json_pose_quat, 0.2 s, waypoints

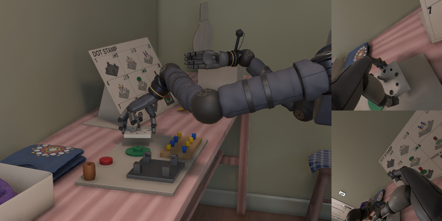R 597 -227 260, 14 99 6, 99 -14 -3, 96, tips 15 -12 123, 21 106 124, 4 106 125, -13 107 122, -28 104 102. L 682 126 61, 1 1 -100, -93 -37 -1, 83, tips 15 0 124, 23 -98 125, 6 -98 125, -9 -41 58, -21 -40 53. Base. Camera -49 1543 562, 39 -88 -26, -91 -41 0
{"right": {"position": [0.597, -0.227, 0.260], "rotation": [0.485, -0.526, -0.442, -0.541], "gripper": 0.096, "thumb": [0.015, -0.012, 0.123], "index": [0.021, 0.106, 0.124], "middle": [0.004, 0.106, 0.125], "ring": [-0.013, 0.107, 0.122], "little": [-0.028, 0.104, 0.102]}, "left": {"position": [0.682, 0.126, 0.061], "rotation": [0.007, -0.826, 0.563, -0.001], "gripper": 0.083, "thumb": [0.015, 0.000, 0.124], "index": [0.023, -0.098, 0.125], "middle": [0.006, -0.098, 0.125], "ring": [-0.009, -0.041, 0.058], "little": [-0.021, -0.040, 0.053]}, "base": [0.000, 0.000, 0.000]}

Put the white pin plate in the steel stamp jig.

{"right": {"position": [0.597, -0.226, 0.260]}, "left": {"position": [0.654, 0.163, 0.081], "rotation": [0.007, -0.814, 0.581, -0.002], "gripper": 0.068, "thumb": [0.016, -0.020, 0.124], "index": [0.024, -0.089, 0.127], "middle": [0.007, -0.087, 0.125], "ring": [-0.009, -0.041, 0.057], "little": [-0.021, -0.041, 0.052]}}
